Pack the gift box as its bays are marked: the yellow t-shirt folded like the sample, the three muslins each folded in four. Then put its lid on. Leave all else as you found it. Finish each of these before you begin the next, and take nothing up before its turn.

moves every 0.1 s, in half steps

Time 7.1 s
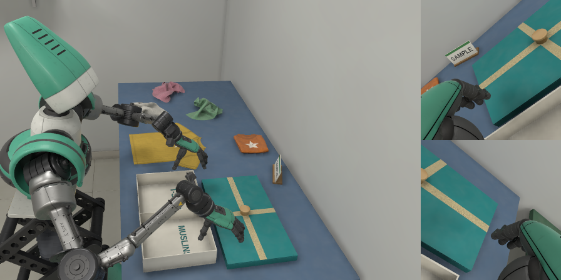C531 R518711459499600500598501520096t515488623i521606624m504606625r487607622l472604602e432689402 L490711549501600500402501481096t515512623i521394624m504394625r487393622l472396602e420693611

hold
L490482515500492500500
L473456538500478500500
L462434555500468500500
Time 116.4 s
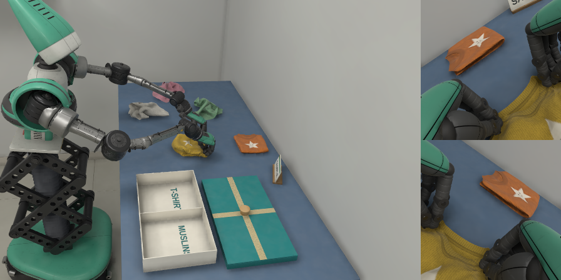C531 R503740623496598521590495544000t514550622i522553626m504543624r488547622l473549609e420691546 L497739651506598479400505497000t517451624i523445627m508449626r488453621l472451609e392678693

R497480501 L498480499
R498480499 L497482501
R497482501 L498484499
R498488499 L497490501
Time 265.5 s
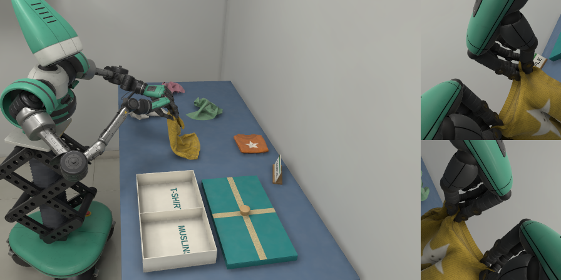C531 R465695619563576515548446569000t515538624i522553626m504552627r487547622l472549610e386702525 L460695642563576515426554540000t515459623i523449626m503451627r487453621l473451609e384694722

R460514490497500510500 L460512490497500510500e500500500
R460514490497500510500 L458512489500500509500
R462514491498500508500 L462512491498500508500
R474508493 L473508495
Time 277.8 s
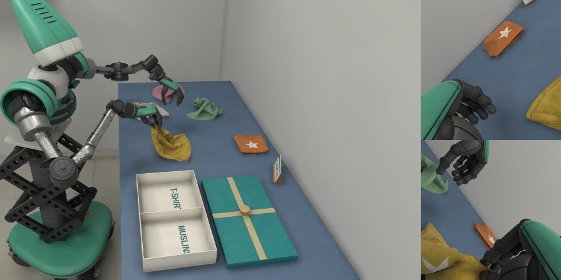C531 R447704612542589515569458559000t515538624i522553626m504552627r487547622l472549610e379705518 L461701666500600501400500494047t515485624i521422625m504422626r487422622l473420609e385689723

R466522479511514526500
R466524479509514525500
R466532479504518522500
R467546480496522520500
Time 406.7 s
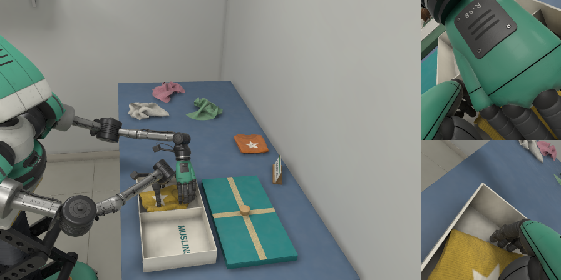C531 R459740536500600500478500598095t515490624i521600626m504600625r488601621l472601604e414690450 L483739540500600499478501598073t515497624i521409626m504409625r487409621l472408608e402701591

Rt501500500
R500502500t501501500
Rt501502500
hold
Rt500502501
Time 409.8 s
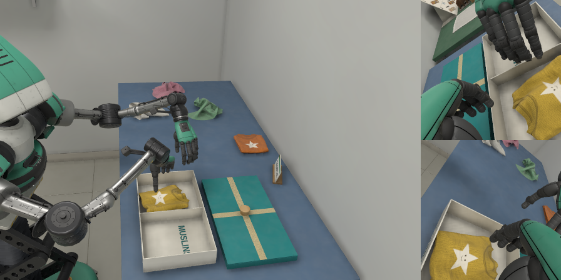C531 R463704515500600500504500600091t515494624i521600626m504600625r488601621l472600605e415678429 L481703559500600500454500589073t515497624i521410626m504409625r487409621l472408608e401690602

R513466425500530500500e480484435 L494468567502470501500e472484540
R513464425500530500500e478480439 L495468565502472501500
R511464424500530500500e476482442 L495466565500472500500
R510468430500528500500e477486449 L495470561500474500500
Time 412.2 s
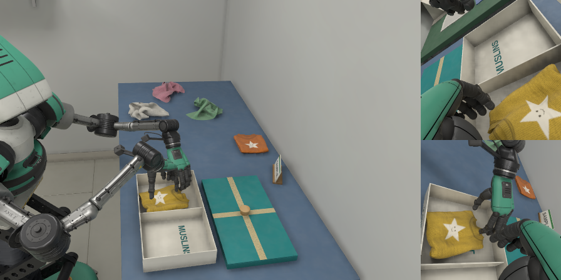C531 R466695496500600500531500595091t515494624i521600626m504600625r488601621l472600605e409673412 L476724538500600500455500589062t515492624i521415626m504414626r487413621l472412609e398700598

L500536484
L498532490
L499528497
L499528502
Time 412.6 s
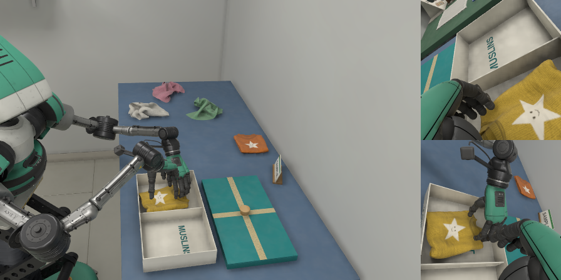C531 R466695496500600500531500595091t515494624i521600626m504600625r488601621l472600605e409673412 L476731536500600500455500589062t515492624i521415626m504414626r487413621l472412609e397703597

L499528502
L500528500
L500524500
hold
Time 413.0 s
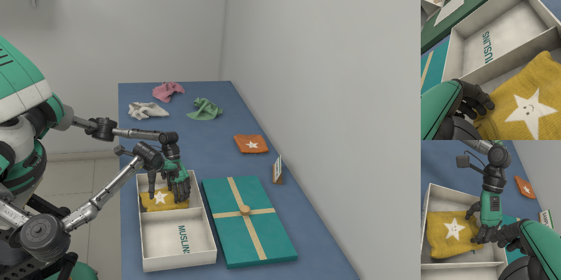C531 R466695495500600500531500595091t515494624i521600626m504600625r488601621l472600605e409673412 L476736536500600500455500589062t515492624i521415626m504414626r487413621l472412609e396705597

hold
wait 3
L498502499
hold
L499504502
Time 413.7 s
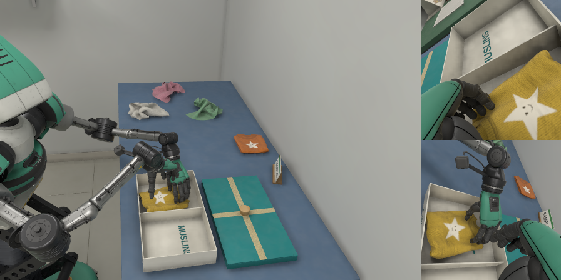C531 R466695496500600500531500595091t515494624i521600626m504600625r488601621l472600605e409673412 L476736536500600500455500589062t515492624i521415626m504414626r487413621l472412609e395705597

hold
L500504500
hold
L498504499
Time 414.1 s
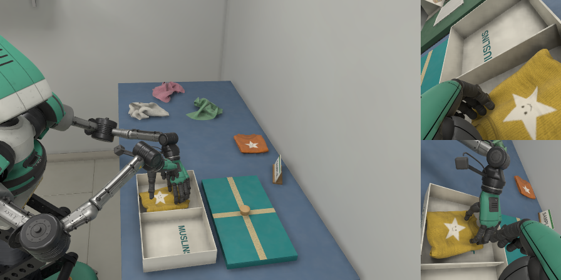C531 R466695496500600500531500595091t515494624i521600626m504600625r488601621l472600605e409673412 L476737536500600500455500589062t515492624i521415626m504415626r487413621l472412609e395705597

hold
Lt499501500
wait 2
Lt500504500i500497500m500497500r500498500l500497500
Lt500510500i500490500m500491500r500492500l500493498
Lt500518499i500483499m500486500r500487500l500489496
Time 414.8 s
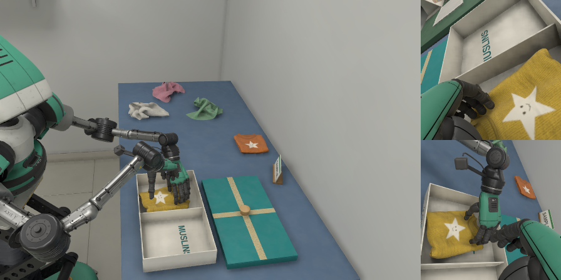C531 R466695495500600500531500595091t515494624i521600626m504600625r488601621l472600605e409673412 L476737536500600500455500589065t515493624i521413626m504413626r487413621l472410609e395705597

L500502500t500518498i500482498l500491496
Lt500514497i500487497m500492499r500493500
Lt501504499i500493498m500496499
L500500500t500496501i500501500
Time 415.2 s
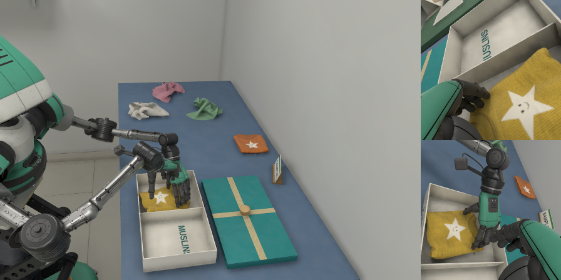C531 R466695496500600500531500595091t515494624i521600626m504600625r488601621l472600605e409673412 L476738536500600500455500589096t515513622i521393623m504400625r487400622l472401605e395705597

Lt500494502i500506502m501498500
L500502500i500507502
hold
L500502500m500500501
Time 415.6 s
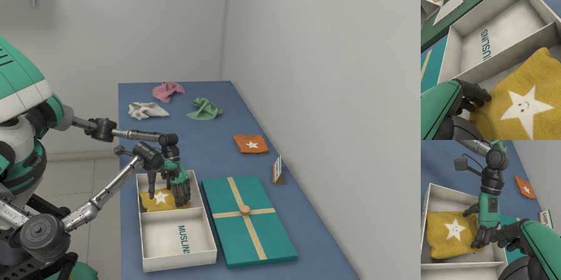C531 R466695496500600500531500595091t515494624i521600626m504600625r488601621l472600605e409673412 L476738536500600500455500589094t515508624i521399625m504398625r487399622l472401605e395705597

hold
L500502500m500501500
Li500501501
Lm499501500
Lt500499500i500502501
Li500502500
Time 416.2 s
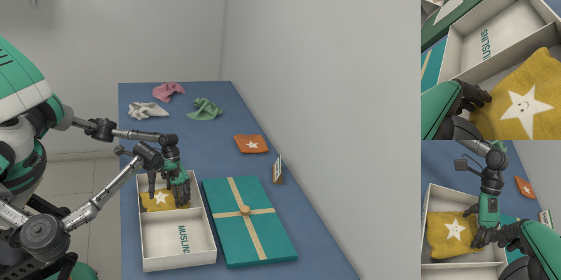C531 R466695496500600500531500595091t515494624i521600626m504600625r488601621l472600605e409673412 L476738536500600499455501589093t515507624i521400626m504399625r487399622l472401605e395705597

L500502500t500498500i501500500r500502500l499500500
Lt500494501i500502500m500502500r500505500l500503501
Lt500490502i500504501m500503500r500505500
Lt500493502i500503501r500504500
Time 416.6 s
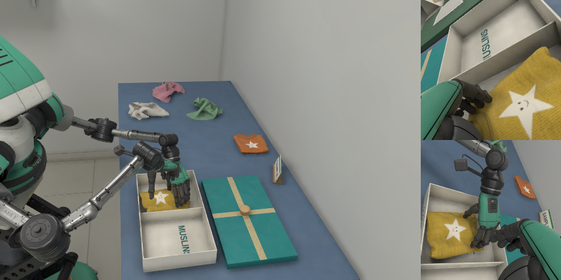C531 R466695495500600500531500595091t515494624i521600626m504600625r488601621l472600605e409673412 L476738536500600499455501589084t515501625i521401626m504401625r487404621l473407608e395706597

Lt500497500i500502500
Lt500501500i500501500m500501500
Lt500502499l499497499
Lt500502499r500501500
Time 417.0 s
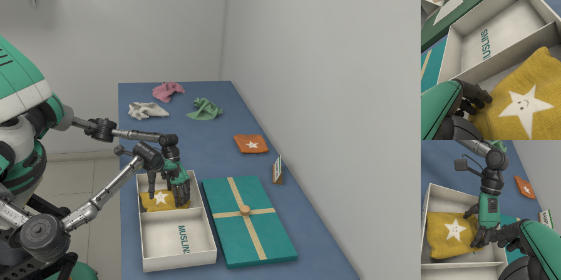C531 R466695495500600500531500595091t515494624i521600626m504600625r488601621l472600605e409673412 L476738536500600499455501589084t515501626i521401626m504401625r487405621l473407608e395706597

Lt500502499i500500499
Ll500499500
Li500501500r500501500l500501500
Lm500501500r500502500
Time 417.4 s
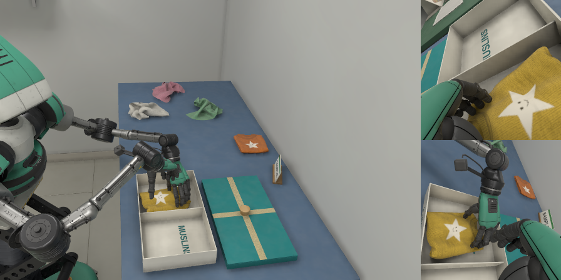C531 R466695495500600500531500595091t515494624i521600626m504600625r488601621l472600605e409673412 L476738536500600499455501589086t515503625i521401625m504401625r487406621l472406607e395706597

hold
hold
L500488500l500500501
L500476500
L500466500m500501500
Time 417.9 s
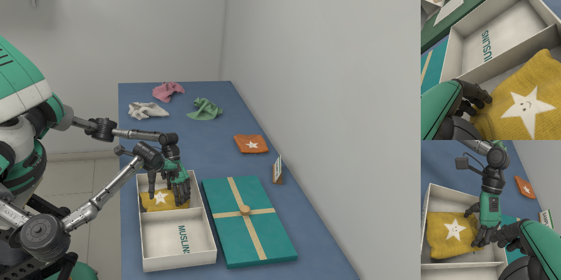C531 R466695496500600500531500595091t515494624i521600626m504600625r488601621l472600605e409673412 L476736536500600500455500589085t515503625i521402626m504402625r487408621l472406607e396705597

L498464499
L500464500t500504500i500498500m500498500r500492500l500493497
L500468500
L500480500l499493497
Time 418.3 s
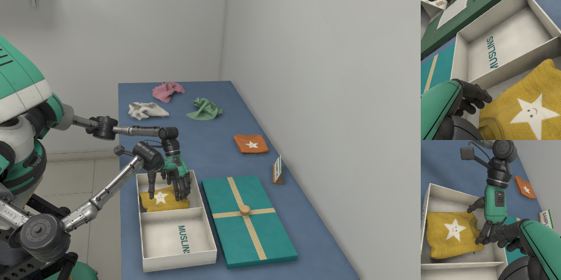C531 R466695496500600500531500595091t515494624i521600626m504600625r488601621l472600605e409673412 L476730536500600500455500589089t514505625i521401626m504402625r487404622l473405607e397703597

L500490500m500499500
hold
hold
hold
L498500499t500495500i500505500m500506500r500506500l501504502
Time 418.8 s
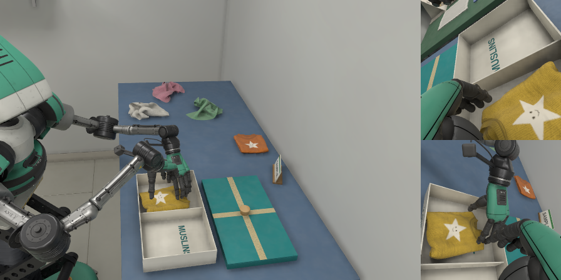C531 R466695496500600500531500595091t515494624i521600626m504600625r488601621l472600605e409673412 L476728536500600500455500589091t515507625i521400626m504400625r487400621l472400605e397702597

L496500498t500490500i500510500m500511500r500512500l501509504
L495498497503498499500t500489500i500511500m500512500r500512500l501510504
L495498497t500490500i500510500m500512500r500512500l500511503
L495498497500500500500t500490500i500511500m500512500r500512500l500511501
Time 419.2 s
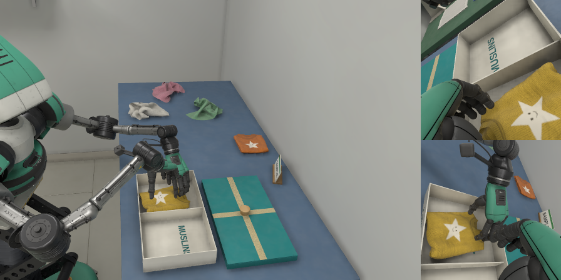C531 R466695496500600500531500595091t515494624i521600626m504600625r488601621l472600605e409673412 L475728535500600501454499589064t515494625i521414626m504415625r487415622l473413609e397703598

L495500497t500490500i500510500m500512500r500512500l500512500
L495498497t500491500i500510500m500512500r500512500l500511500
L495498497t500491500i500512500m500512500r500512500l500511500
L495498497t500491500i500513500m500512500r500511500l500511500
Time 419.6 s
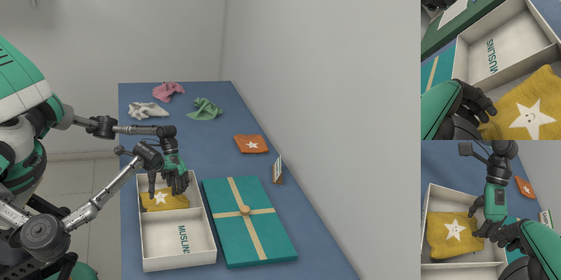C531 R466695496500600500531500595091t515494624i521600626m504600625r488601621l472600605e409673412 L474728535500600500454500589038t515483625i521428626m504430625r487430622l473428609e396703598

L495498497t500490500i500507500m500505500r500505500l500504500
L495498497t500489500i500506500m500504500r500504500l500504500
Lt501490498i500507498m500504499
L496500498t500498500i500503500m500502500
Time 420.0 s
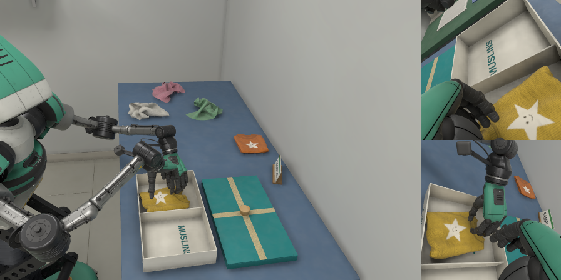C531 R466695496500600500531500595091t515494624i521600626m504600625r488601621l472600605e409673412 L474728535500600500454500589018t515470624i521437625m504437625r487436622l472433609e396703598

L496498495t500495498i500503499
L496498495t501486496i500507498m500503499
L495498497t500499500i500499500m500499500
L495500497m500499500
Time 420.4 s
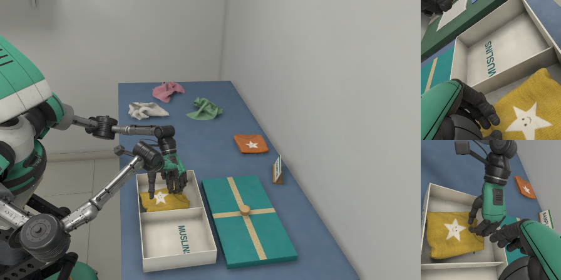C531 R466695495500600500531500595091t515494624i521600626m504600625r488601621l472600605e409673412 L473728534500600500455500589010t515464623i521440624m504438625r487436622l472433609e396703598

L495498497
L495498497t500504501
L495498497
hold
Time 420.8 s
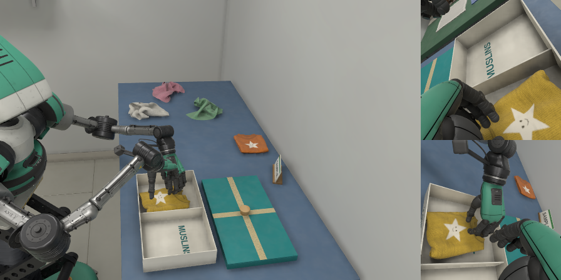C531 R466695496500600500531500595091t515494624i521600626m504600625r488601621l472600605e409673412 L472728533500600500455500589018t515470624i521437625m504436625r487436622l472433609e396703598

L496498498
hold
hold
hold
L500506500
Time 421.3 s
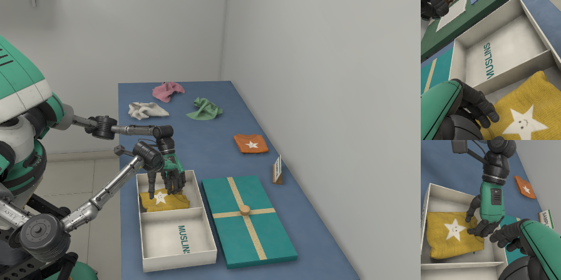C531 R466695496500600500531500595091t515494624i521600626m504600625r488601621l472600605e409673412 L471728533500600500455500589018t515470624i521437625m504436625r487436622l472433609e395703599

L500512500
L498516499
L500514500
L500516500
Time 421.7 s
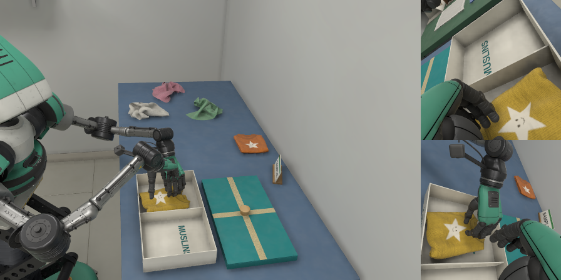C531 R466695496500600500531500595091t515494624i521600626m504600625r488601621l472600605e409673412 L471730533500600500455500589018t515470624i521437625m504436625r487436622l472433609e395704598

L500516500
L498516499
L500514500
L500514500
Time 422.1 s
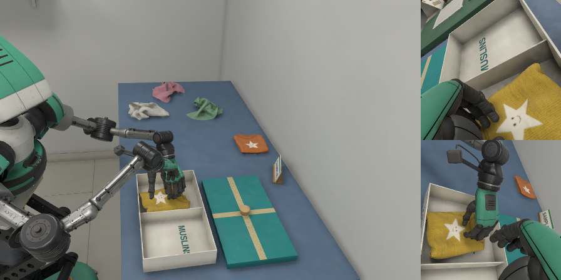C531 R466695496500600500531500595091t515494624i521600626m504600625r488601621l472600605e409673412 L471734533500600500454500589018t515470624i521437625m504436625r487436622l472433609e394705598

L500514500
hold
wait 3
L500502500
hold
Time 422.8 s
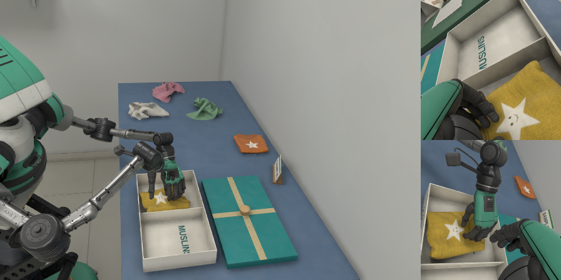C531 R466695496500600500531500595091t515494624i521600626m504600625r488601621l472600605e409673412 L472736533500600500455500589018t515470624i521437625m504436625r487436622l472433609e394706598

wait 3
L498502499
Lm500500501
hold
Li501500501
hold
L499502502
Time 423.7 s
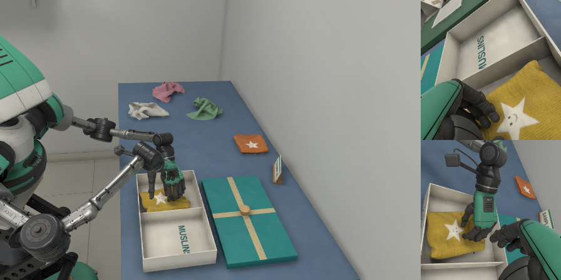C531 R466695496500600500531500595091t515494624i521600626m504600625r488601621l472600605e409673412 L471736533500600500455500589018t515470624i521437626m504437626r487436622l472433609e394706598

hold
Lm500499500
L500500500i500499499
Lm500499499
Li499499499
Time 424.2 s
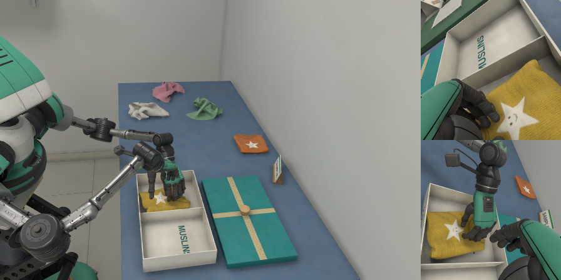C531 R466695495500600500531500595091t515494624i521600626m504600625r488601621l472600605e409673412 L471736533500600500455500589018t515470624i522436625m504436625r487436622l472433609e393706598

L500498500t500503501i499497500m500497500r500498500l500498500
L500490500t500510501i499490500m500491500r500492500l500493500
L499480502t500516500i500484500m500485500r500489500l500488500
L501472503t500516500m500488500r500490500
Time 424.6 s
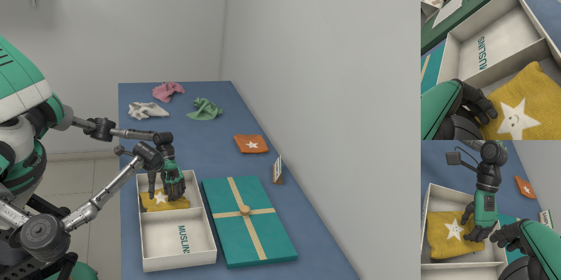C531 R466695496500600500531500595091t515494624i521600626m504600625r488601621l472600605e409673412 L471735533500600500455500589029t515475625i521430625m504431625r487431622l472429610e394706598

L501470503t500508499i500495500m500495500
L500470504t500500499i500502500m500501500
L500470504
L500470504t500497500
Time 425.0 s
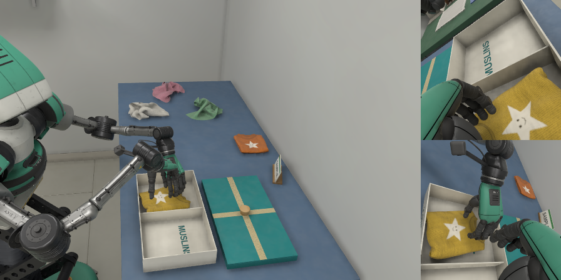C531 R466695496500600500531500595091t515494624i521600626m504600625r488601621l472600605e409673412 L471729534500600500455500589046t515484624i521423625m504423625r487424622l472421609e395704599

L500470504
L502464526500496500500
L507454551500492500500
L509448568500488500500
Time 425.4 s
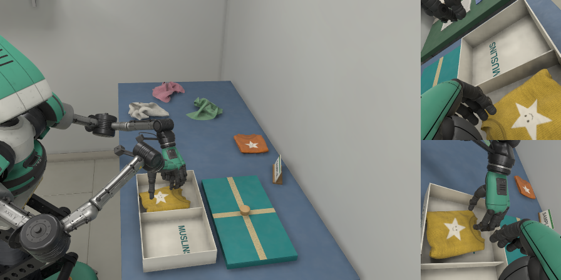C531 R466695495500600500531500595091t515494624i521600626m504600625r488601621l472600605e409673412 L472723537500600500453500588044t515483624i521424625m504424625r487424622l472421609e395701601

L508448570500488500500
L508448570500488500500
L509448568500488500500
L509448568502486501500
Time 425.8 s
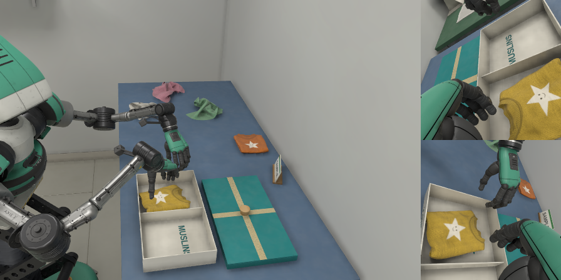C531 R466695496500600500531500595091t515494624i521600626m504600625r488601621l472600605e409673412 L474711553500600500445500583044t515483624i521424625m504424625r487424622l472421609e393696607

L509446568502486501500
L508448570500486500500
L508450566500488500500
L506466544
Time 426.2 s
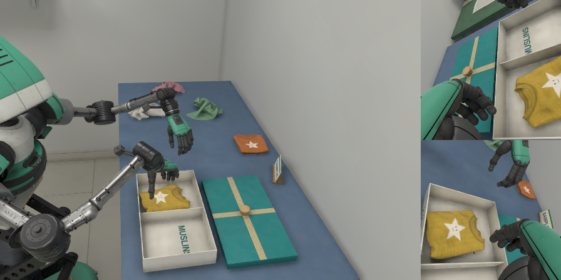C531 R466695496500600500531500595091t515494624i521600626m504600625r488601621l472600605e409673412 L476700567500600500437500578044t515483624i521424625m504424625r487424622l472421609e393691610

L502484517
hold
L500500500
hold
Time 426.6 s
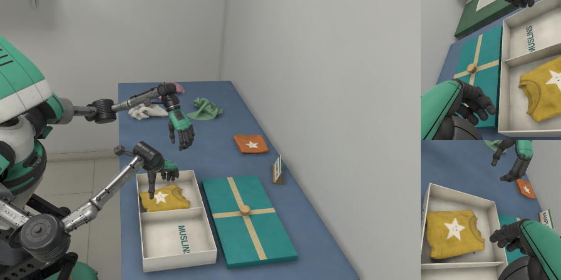C531 R466695495500600500531500595091t515494624i521600626m504600625r488601621l472600605e409673412 L476698569500600500436500577044t515483624i521424625m504424625r487424622l472421609e393690611

B500501500
B500505501
B500512503
B500520505
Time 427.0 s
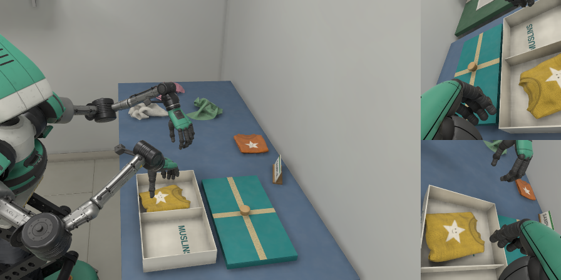C531 R466695498500600501530499595091t515494624i521600626m504600625r488601621l472600605e409673415 L476698572500600501436499577044t515483624i521424625m504424625r487424622l472421609e393690613

B500528507
B500534508
B500540509
B500545510
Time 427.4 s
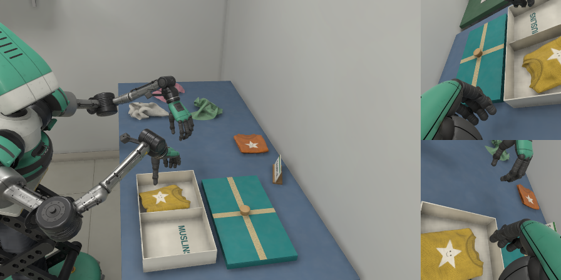C531 R466695516500600500528500596091t515494624i521600626m504600625r488601621l472600605e411673429 L474698590500600501434500575044t515483624i521424625m504424625r487424622l472421609e390690627

B500551512
B500556514
B500560515
B499563515
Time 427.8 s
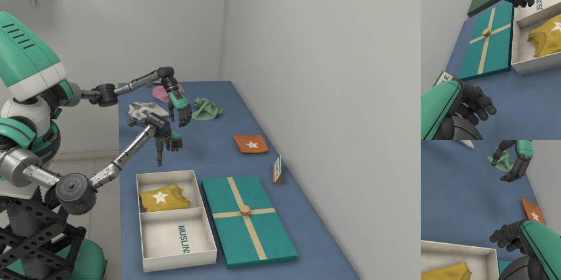C531 R466695545500600500524500597091t515494624i521600626m504600625r488601621l472600605e414673454 L471698619500600500431500573044t515483624i521424625m504424625r487424622l472421609e386690651

B499566515
B499568516
B500569516
B500569517
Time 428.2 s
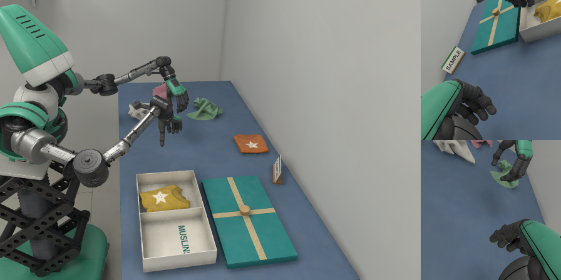C531 R464695578500600500520500598091t515494624i521600626m504600625r488601621l472600605e416673485 L465698653500600500428500570044t515483624i521424625m504424625r487424622l472421609e379690681

B500569516
B499568516
B499566515
B499563515
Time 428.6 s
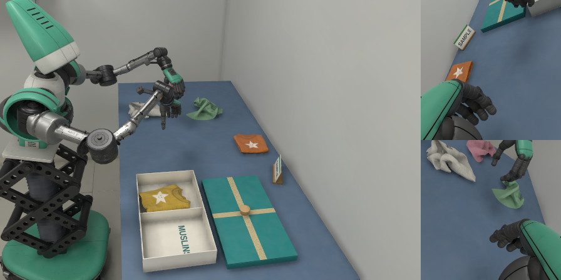C531 R460695612500600500516500599091t515494624i521600626m504600625r488601621l472600605e416673517 L458699686500600500425500566044t515483624i521424625m504424625r487424622l472421609e371690710

B500560515
B500556514
B500551512
B500545510
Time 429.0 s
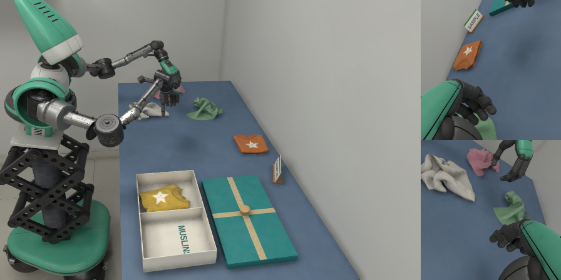C531 R456695639500600500512500599091t515494624i521600626m504600625r488601621l472600605e416673543 L452699713500600500423500564044t515483624i521424625m504424625r487424622l472421609e363690735

B500540509
B500533508
R499500497 B500527507
B500519505
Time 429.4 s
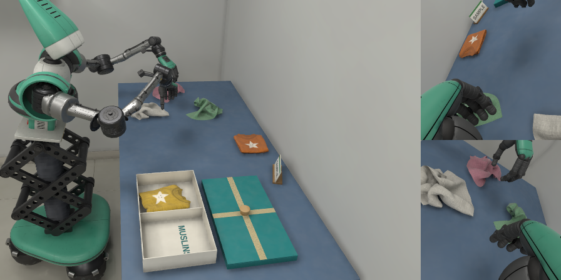C531 R453695654500600500510500600091t515494624i521600626m504600625r488601621l472600605e415673559 L447699728500600500421500562044t515483624i521424625m504424625r487424622l472421609e358690750

B500513503
hold
hold
hold
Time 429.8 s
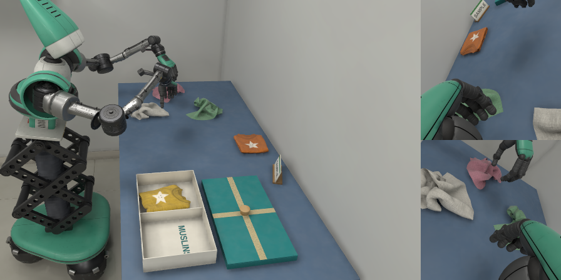C531 R453695656500600500509500600091t515494624i521600626m504600625r488601621l472600605e415673563 L447698731500600500421500562044t515483624i521424625m504424625r487424622l472421609e356690753

hold
hold
hold
R493500521498506499500t500506500i500495500m500494500r500494500l500497501 L480498516501490503500
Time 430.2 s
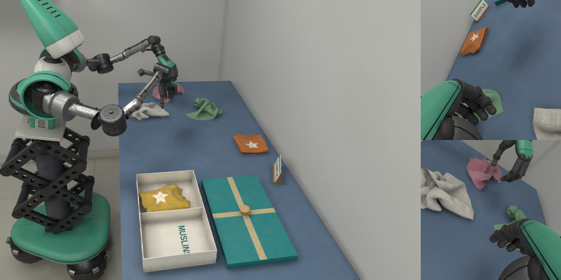C531 R453695657500600500510500600091t515494624i521600626m504600625r488601621l472600605e415673563 L446699731500600500421500561044t515483624i521424625m504424625r487424622l472421609e356690753

R487502541497512501500t500512500i500490500m500488500r500488500l500492503 L461494531502480505500
R482504556497516501500t500512500i500490499m500488500r500487500 L449494541503476506500
R483504557497518501500t500511500i500490499m500488500r500487500l500494503 L448494543502476505500
R484504555497516501500t500512500i500489500m500488500r500488500l501491502 L451494542501476507500
